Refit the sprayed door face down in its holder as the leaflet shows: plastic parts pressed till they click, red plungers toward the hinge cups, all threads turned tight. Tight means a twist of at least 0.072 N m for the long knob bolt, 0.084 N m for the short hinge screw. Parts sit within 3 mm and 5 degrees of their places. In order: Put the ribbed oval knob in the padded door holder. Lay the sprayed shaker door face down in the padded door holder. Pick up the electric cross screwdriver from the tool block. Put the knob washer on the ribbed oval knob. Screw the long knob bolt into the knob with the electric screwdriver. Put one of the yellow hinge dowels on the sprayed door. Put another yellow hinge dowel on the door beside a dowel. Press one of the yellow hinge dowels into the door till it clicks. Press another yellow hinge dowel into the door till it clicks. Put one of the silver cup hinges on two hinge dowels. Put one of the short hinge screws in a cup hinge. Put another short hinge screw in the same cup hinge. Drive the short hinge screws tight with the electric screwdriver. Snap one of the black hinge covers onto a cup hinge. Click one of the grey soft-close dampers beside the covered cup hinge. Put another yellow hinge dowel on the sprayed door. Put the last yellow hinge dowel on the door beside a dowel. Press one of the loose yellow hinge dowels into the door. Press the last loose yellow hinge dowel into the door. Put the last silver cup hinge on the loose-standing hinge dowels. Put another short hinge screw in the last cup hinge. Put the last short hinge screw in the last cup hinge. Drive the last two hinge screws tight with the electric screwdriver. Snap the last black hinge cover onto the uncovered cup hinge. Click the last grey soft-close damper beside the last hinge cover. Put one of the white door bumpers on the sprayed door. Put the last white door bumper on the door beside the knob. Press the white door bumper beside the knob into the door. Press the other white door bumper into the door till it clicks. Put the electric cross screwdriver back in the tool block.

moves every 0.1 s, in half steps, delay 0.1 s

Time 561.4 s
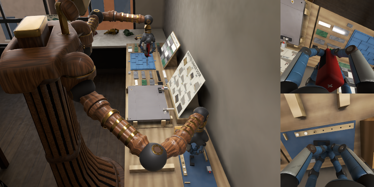C535 R579758466500600500581500559005t500488678i512499678m501513677r489500678e511674387 L515703701499600501407499537035t500531676i526499676m498476676r471501676e412621685

R499490498e508490504
R499480498
R497472499
R499470496t500502499
R497470492t500495500i504500500m500505501r495499500
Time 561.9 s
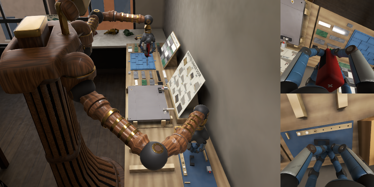C535 R579754466500600500581500559005t500488678i512499678m501513677r489500678e512672386 L515704701499600501407499537035t500531676i526499676m498476676r471501676e412621685

R493474487t500483501i517500501m500517502r482499501
R493496479t500476501i525500501m500524502r473499501
R491520474500502500500t500480500i521500501m500520501
R491530475e489512493
R493528479m499505500r495500500e492510496
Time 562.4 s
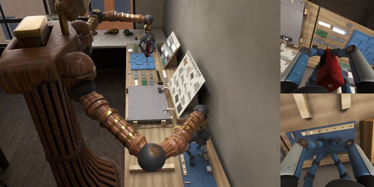C535 R577753462500600500581500559053t500463679i536499678m501535679r464499679e510671383 L515703701499600501407499537035t500531676i526499676m498476676r471501676e412621685

R495524487r499501500e496510499
R497522497i500501500
R497518499t500501500r501501500
R497512499
Lt500477487m500530482r533500480
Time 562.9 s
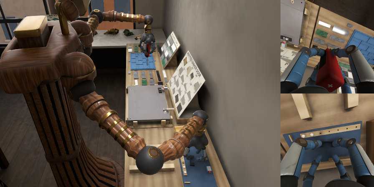C535 R577759460500600500581500559057t500462679i538500679m500538679r462500679e508674382 L515704701499600501407499537035t500531676i526499676m498476676r471501676e412621685

hold
R499500496
hold
hold
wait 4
R497516499
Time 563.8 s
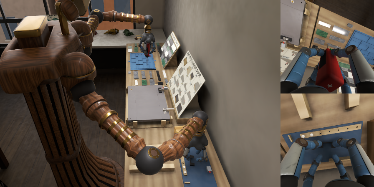C535 R577760460500600500581500559057t500462679i538500679m500538679r462500679e508674382 L515703701499600501407499537035t500530676i526499676m498476676r471501676e412621685

R500534500502502499500
R499536498
R501528496
R497524499
R497522499e505506509
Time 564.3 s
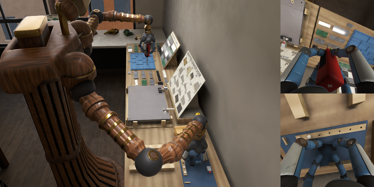C535 R577767460500600500582500558057t500462679i538500679m500538679r462500679e507679384 L515703701499600501407499537035t500530676i526499676m498476676r471501676e412621685

R499512496500500500500
hold
R499502498t500504500i496500500m500495500r504500500
hold
Rt500505500i496500500r504500500
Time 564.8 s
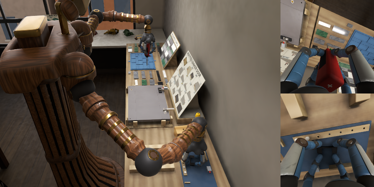C535 R577770460500600500582500558055t500463679i537500679m500537679r463500679e507679384 L515704701499600501407499537035t500530676i526499676m498476676r471501676e412621685

Rt500504500i496500500m500495500r504500500
Rt500504500i496500500r504500500
Rt500504500i495500500m500495500r504500500
Rt500504500i495500500m500495500r504500500
Rt500499500i499500500m500499500r500501500
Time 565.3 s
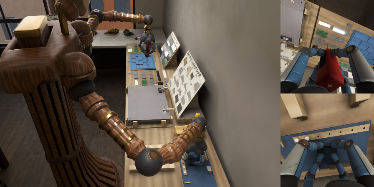C535 R577770460500600500582500558041t500470679i531500679m500530679r469500679e507679384 L515704701499600501407499537035t500530676i526499676m498476676r471501676e412621685

Rt500501499i499500499m500499499r501500499
hold
hold
Rt500501500
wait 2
R499484496
R497466499
R496454501i499501500r501499500
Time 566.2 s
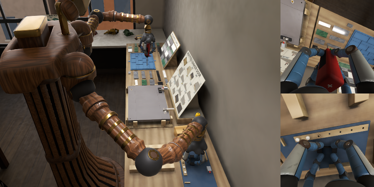C535 R577767460500600500582500558040t500470679i530500679m500530679r470500678e507679384 L515704701499600501407499537035t500530676i526499676m498476676r471501676e412621685

R494456508
R490458525500498500500
R484462544500496500500e526482519
R476466566500496500500e535486532
R472470582501496502500e538494542
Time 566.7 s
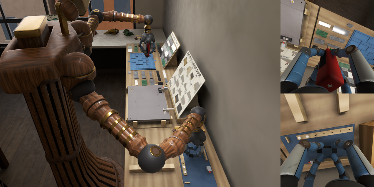C535 R575756467500600500581500559040t500470679i530500679m500530679r469500679e510674384 L515703701499600501407499537035t500530676i526499676m498476676r471501676e412621685

R467478594501494502500e541500551
R464484597500494500500e545502561
R465488599500494500500e544504565
R464490597500494500500e540508565
R464490597502494499500e540506571
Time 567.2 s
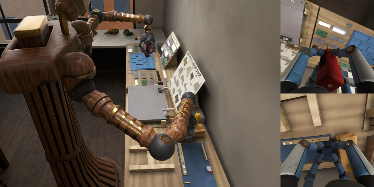C535 R566751494500600500577500563040t500470679i530500679m500530679r469500679e520673398 L515704701499600501407499537035t500530676i526499676m498476676r471501676e412621685

R466488597502492499500e538504573
R466488597502492499500e537506580
R465488599503494501500e535502583
R464488597501494502500
R464488597500494500500
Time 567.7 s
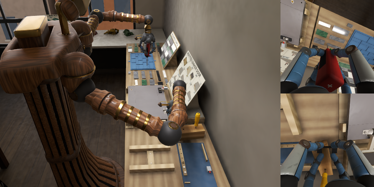C535 R557748522499600500573500568040t500470679i530500679m500530679r469500679e530674418 L515704701499600501407499537035t500530676i526499676m498476676r471501676e412621685

R464490597502494499500
R466488597502494499500e522496594 Li467501479m500530481r533499480
R466488597502494499500e519492597
R466486597502494499500e514492595
R468492585502494499500
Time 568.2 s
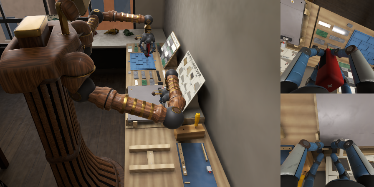C535 R547746549499600500569501572040t500470679i530500679m500530679r469500679e537673443 L515703701499600501407499537035t500530676i526499676m499476676r471501676e412621685

R474498566
R483512538502498499500
R493522511
R499518496
hold
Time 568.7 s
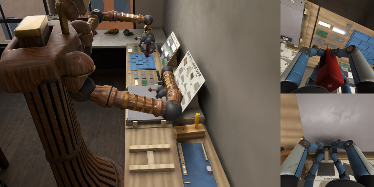C535 R543749562499600500567501574040t500470679i530500679m500530679r469500679e537675457 L515704701499600501407499537035t500530676i526499676m499476676r471501676e412621685

hold
R497498499
hold
hold
hold
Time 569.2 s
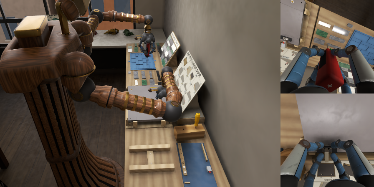C535 R543749562500600500567500574040t500470679i530500679m500530679r469500679e537675457 L515704701499600501407499537035t500530676i526499676m499476676r471501676e412621685

Rm501499500
hold
Ri499500499
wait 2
R497510497500502500500
R497520497
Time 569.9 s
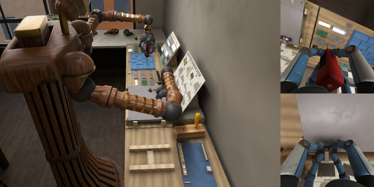C535 R543749562500600500568500574040t500470679i530500678m500530679r469500679e537675457 L515703701499600501407499537035t500530676i526499676m499476676r471501676e412621685

R497520497500502500500
R497512497
R497510497e500500506
R499510496
hold
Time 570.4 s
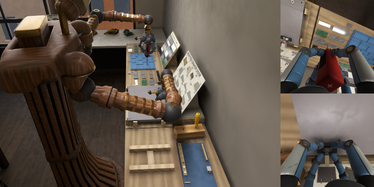C535 R543754562500600500569500573040t500470679i530500678m500530679r469500679e536677457 L515704701499600501407499537035t500530676i526499676m499476676r471501676e412621685

Rr502499499
hold
hold
Rr501500500
Rt500501500i500501500m499500500r499500500
Rt500499500i501500500m500501500
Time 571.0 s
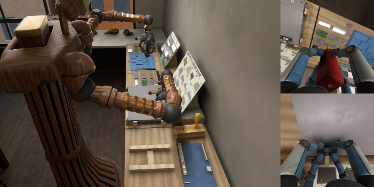C535 R543754562500600500569500573040t500470679i530500678m500530679r470500678e536678457 L515703701499600501407499537035t500530676i526499676m499476676r471501676e412621685

Rt500498500i502500500m500502500r498500500
Rt500496500i503500500m501503500r498500500
Rt500496500i504500500m501503500r497500500
Rt500495500i504500500m500505500r495500500
Ri504500500r496500500
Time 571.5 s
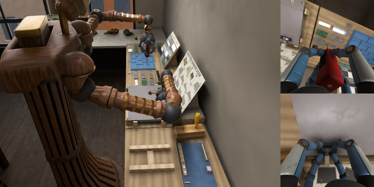C535 R543754562500600500569500573047t500466679i533500678m500533679r467500679e536678457 L515704701499600501407499537035t500530676i526499676m499476676r471501676e412621685

hold
hold
Ri501500501
hold
R493490498
R484476497
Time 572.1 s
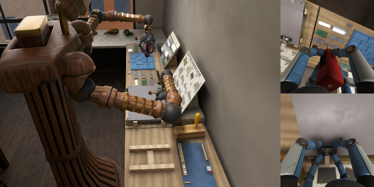C535 R543754562500600500569500573054t500463679i537500679m500537679r463500679e536678457 L515704701499600501407499537035t500530676i526499676m499476676r471501676e412621685

R475470496
R469478496
R474488499
R487496498
hold
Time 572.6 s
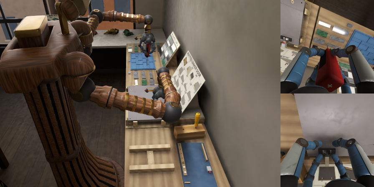C535 R537749561500600500569500573054t500463679i537500679m500537679r463500679e537677457 L515703701499600501407499537035t500530676i526499676m499476676r471501676e412621685

hold
hold
hold
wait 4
R499508496
R498518494
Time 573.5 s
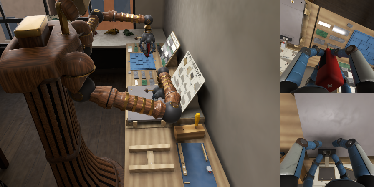C535 R537749561500600500569500573054t500463679i537500679m500537679r463500679e537677457 L515704701499600501407499537035t500530676i526499676m499476676r471501676e412621685

R499520496
R499516498
R497516499e500500506
R497520497e500500506
R497524497r500501501e496512506
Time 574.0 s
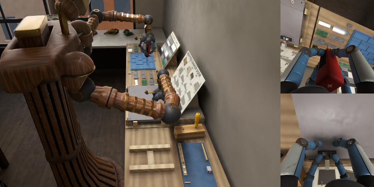C535 R537753561500600500569500573053t500463679i537500679m500536678r463499678e536678456 L515703701499600501407499537035t500530676i526499676m499476676r471501676e412621685

R497528497
R494528496m499502502r499502502
Rm498503503r498503503
Rm498504503
Rr498504504
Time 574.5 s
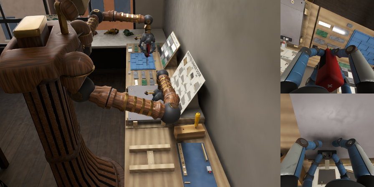C535 R538754561502600500569498573052t500463679i537500679m501535677r464498677e536678457 L515703701499600501407499537035t500530676i526499676m499476676r471501676e412621685

Rm497505504r497504504
hold
Rr496505504
Rm496506504r496505504
hold
Rr496505505
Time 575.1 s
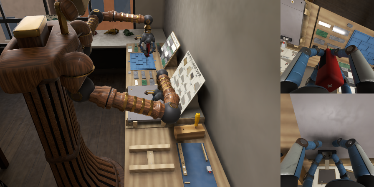C535 R537754561503600500569498573053t500463679i537500679m501535678r464499678e536678457 L514703701499600501407499537035t500530676i526499676m499476676r471501676e412621685

R494520496t500498500i502500500m496510504r493506504
R494498496m496510504r492506504
R500480483t500501500i498500499m498502501r500502501
R510468456i496500499m501496499r504499499
R512470426t500502499m502493497r506497497e502482434
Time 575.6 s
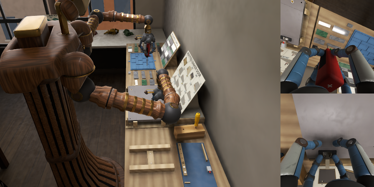C535 R537752560501600499568500573060t500462679i538500679m498542681r460503681e536678456 L515704701499600501407499537035t500530676i526499676m499476676r471501676e412621685

R517486403t500501500i499500500m501496499r503498499
R522498395t500501500i499500500m501498499r503499499
R526504393e481502409
R529506396498502501500t500501500m500499500r500499500e480494414
R533506400i499500500m500499500r501500500e477492417
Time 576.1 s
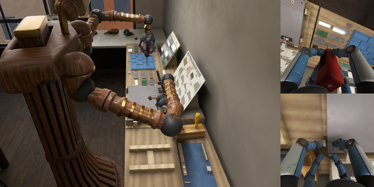C535 R543749536500600501568500573051t500464679i535500678m500535678r467500678e534676431 L515703700499600501407499537035t500530676i526499676m499476676r471501676e412621685

R537504400e474492420
R541504399e472492425
R543504400t500501500m500499500e471492430
R546504401500502500500e471488436
R548506402m500500501r498500500
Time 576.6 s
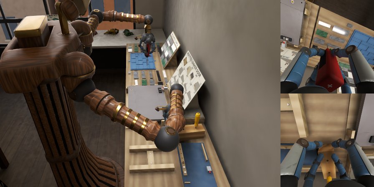C535 R554750509500600500569500572049t500465679i534500678m500534678r468500678e526674408 L515703701499600501407499537035t500530676i526499676m499476676r471501676e412621685

R549504404
R549504404
R552504406e475488460
R554504407497502499500e480486467
R557504410e484486474
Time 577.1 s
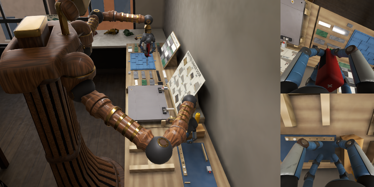C535 R568752483500600501570500572049t500466679i534500678m500534679r466500678e517671392 L515703701499600501407499537035t500530676i526499676m499476676r471501676e412621685

R561504413500502500500e486490479
R565504414e491492486
R565504414e495492491
R563504414e499494496
R561504419e503494501
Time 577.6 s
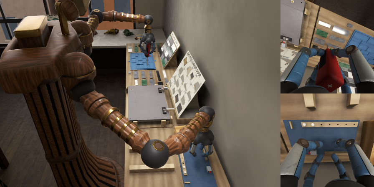C535 R586753459499600500570500571048t500466679i534500678m500534679r466500678e513668385 L515703701499600501407499537035t500530676i526499676m499476676r471501676e412621685

R554508430499502498500e506498506
R538516451e508504510
R517526475
R502526493
R497514499
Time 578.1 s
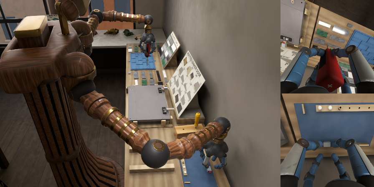C535 R598757444499600500571500570048t500466679i534500678m500534679r466500678e513669386 L515703701499600501407499537035t500530676i526499676m499476676r471501676e412621685

Lr533500479
hold
hold
hold
hold
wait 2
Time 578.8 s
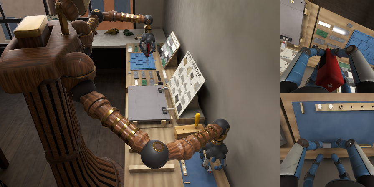C535 R598759444500600500571500570048t500466679i534500678m500534679r466500678e513670386 L515703701499600501407499537035t500530676i526499676m498476676r471501676e412621685

hold
R499516496
R501532496
R499534498
R499526498
R499522498
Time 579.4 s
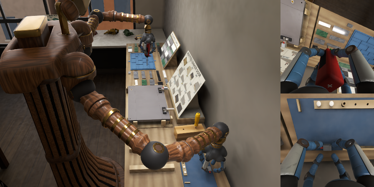C535 R598765443499600500571500571048t500466679i534500678m500534679r466500678e513673387 L515703701499600501407499537035t500530676i526499676m498476676r471501676e412621685

R497520499
R497512499
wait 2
Rt500502500i499500500m500496499r502500500
Rt500504500i496500500m500494499r504500500
Rt500504500
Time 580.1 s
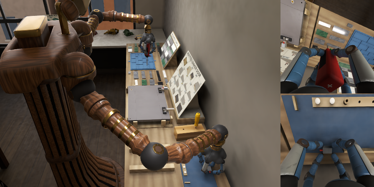C535 R598769443500600500571500570047t500466679i534500678m500533679r466500678e512675388 L515703701499600501407499537035t500530676i526499676m498476676r471501676e412621685

Rt500504500i496500500m500496500r504500500
Rt500504500i496500500m500496500r504500500
Rt500504500i496500500m500496500r504500500
Rt500505500i496500500m500495500r504500500
R497500499t500501500i499500500m500499500r501500500
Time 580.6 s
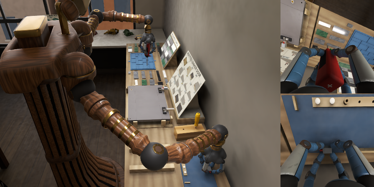C535 R598769443500600500571500570035t500472679i528500679m500527679r472500679e512675388 L515703701499600501407499537035t500530676i526499676m498476676r471501676e412621685

R497500499t500503498i495500497m500495497r505500497
Rt500505497i493500496m500492496r508500496
Rr507500497
Rt500504498
Ri494501498m500494497
hold
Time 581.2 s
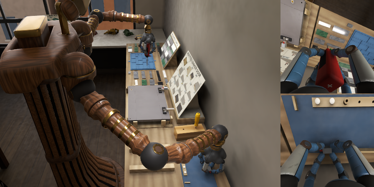C535 R598769443500600500571500570032t500474678i527499678m500525678r473501678e512675388 L515703701499600501407499537035t500530676i526499676m498476676r471501676e412621685

Ri494502498r507499497
R499496498
R499480498e506484500
R497462499
R491452505500502500500
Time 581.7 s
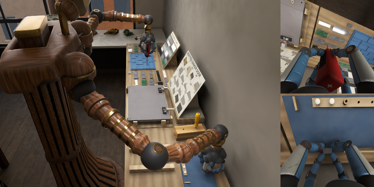C535 R599767443500600500571500570031t500474678i527499678m499524678r473501678e513674388 L515704701499600501407499537035t500530676i526499676m498476676r471501676e412621685

R486454515500506500500
R473466537500514500500i493502497m502495498r506497497
R460480556500522500500e507498508
R449486573500528500500e509504514
R446486581501530502500e510510518
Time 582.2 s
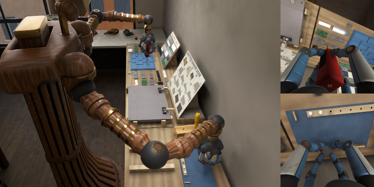C535 R593757452500600500578500563031t500474678i527500678m499525678r473500678e513670386 L515703701499600501407499537035t500530676i526499676m498476676r471501676e412621685

R445486585501532502500e515514524
R445484585501532502500e518514528
R448484586502532499500e519514531
R450484587502534499500e525516540
R455484588501534502500e527518548
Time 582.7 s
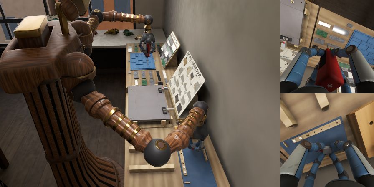C535 R578753475501600500593500536031t500474678i527500678m499525678r473500678e516673391 L515704701499600501407499537035t500530676i526499676m498476676r471501676e412621685

R457484589501534502500e532514555
R460484592501534502500e531516559
R462484592501534502500e531518565
R465484593502534499500m503495498e533512569
R465484593502536499500
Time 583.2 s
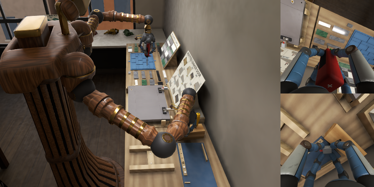C535 R567749501500600499600500504031t500474678i527500678m499525678r473500678e524677406 L515704701499600501407499537035t500530676i526499676m498476676r471501676e412621685

R467482592502536499500
R470482591500534500500e528510581
R475484591500534500500e528504586
R477484593500534500500e525504589
R482482593502534499500e521504590
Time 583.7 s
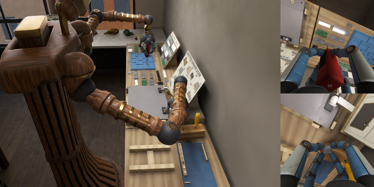C535 R559745527500600499596500471031t500474678i527500678m500525678r473500678e531680426 L515703701499600501407499537035t500530676i526499676m498476676r471501676e412621685

R484482593502534499500e517500591
R488482593502536499500e513498593
R489484591502534499500e510498594
R492490579502530499500e506498583
R495498563501524497500e502498567
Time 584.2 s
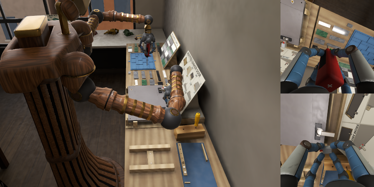C535 R556740553499600499580500441031t500474678i527500678m500525678r473500678e536680451 L515704701499600501407499537035t500530676i526499676m498476676r471501676e412621685

R495514534501514497500
R496524508
R499516496
hold
Rm503496498r506496498
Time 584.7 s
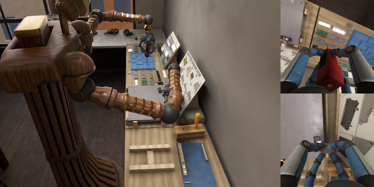C535 R555744562500600499573500431031t500474678i527500678m500525678r473500678e535681460 L515703701499600501407499537035t500530676i526499676m498476676r471501676e412621685

hold
hold
hold
hold
hold
hold
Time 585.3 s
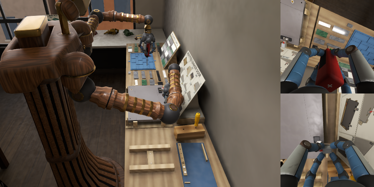C535 R555744562500600500573500432031t500474678i527500678m500525678r473500679e535681460 L515703701499600501407499537035t500530676i526499676m498476676r471501676e412621685

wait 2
R499512496500506500500t500507497i487502494m504491496r511497495
R500524494502512499500t500512494i481502490m504484492r518497491
R500526494502510499500t500513494i480502489m504483491r519497490
R501518496502506499500t500512494i480503489
R499516498
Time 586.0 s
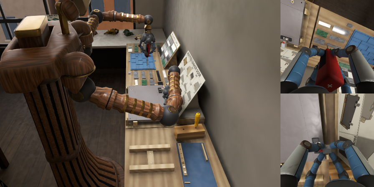C535 R555748562500600500569500428028t500475678i527499678m500523678r474500678e534684459 L515704701499600501407499537035t500530676i526499676m498476676r471501676e412621685

R499516498500502500500m503484492r519496490
R497516499e498502507
R497516497e500500506
R497524497
R499528496t500511494i482501491m500483491r518499491
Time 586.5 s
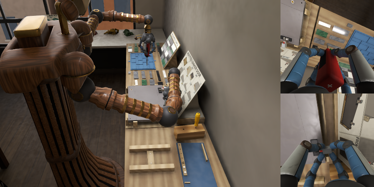C535 R555751562500600501567500426028t500476678i527499677m500523677r474501678e534685459 L514703701499600501407499537035t500530676i526499676m498476676r471501676e412621685

R499526496
R497526497
hold
hold
R494518496
